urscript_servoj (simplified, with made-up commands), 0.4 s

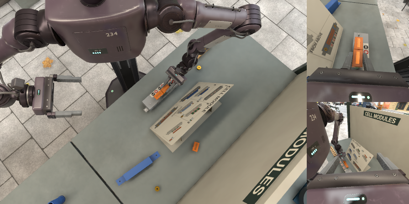R joints 1 61 30 144 -63 43 -112, 306 -102 1369, 3 95 -33, 99 3 16, 110. L joints 27 81 -127 112 40 15 -148, 170 233 914, 47 -64 -61, -81 -59 0, 28. Torso joints 913. Base. Camera 515 117 1976, -25 3 -97, 13 99 0
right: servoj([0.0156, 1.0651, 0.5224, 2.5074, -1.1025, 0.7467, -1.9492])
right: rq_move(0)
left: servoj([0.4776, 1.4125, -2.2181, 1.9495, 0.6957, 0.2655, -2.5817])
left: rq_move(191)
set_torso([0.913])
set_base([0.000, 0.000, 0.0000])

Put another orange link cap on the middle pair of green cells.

right: servoj([0.0183, 1.0663, 0.5219, 2.5070, -1.1009, 0.7479, -1.9464])
left: servoj([0.4552, 1.4043, -2.1984, 1.9375, 0.6995, 0.2677, -2.5775])
left: rq_move(154)
